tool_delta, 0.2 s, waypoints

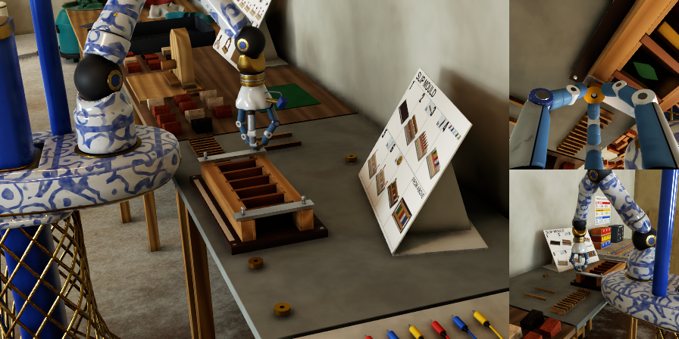R -40 685 1903, 0 100 0, -94 0 -33, 22, tips 0 -19 145, 16 10 146, -17 9 145. Base. Camera 1638, -2 37 93, 100 7 0

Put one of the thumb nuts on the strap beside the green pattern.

R501499500500500499485t500510495i489491493m511493493 B500500500
